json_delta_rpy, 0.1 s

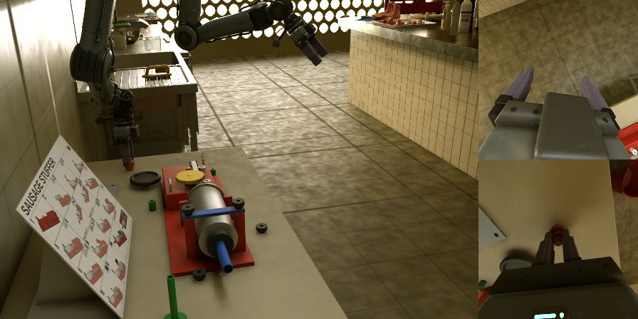R -134 -45 44, 0 0 -100, -26 97 0, 21. L 466 275 347, 64 6 -77, -3 -99 -10, 94. Base. Camera 750 -1401 643, -31 88 -37, 95 32 -4

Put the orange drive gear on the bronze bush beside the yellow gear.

{"right": {"position": {"x": 0.0, "y": 0.0, "z": 4.0}, "grip": 0.09}}
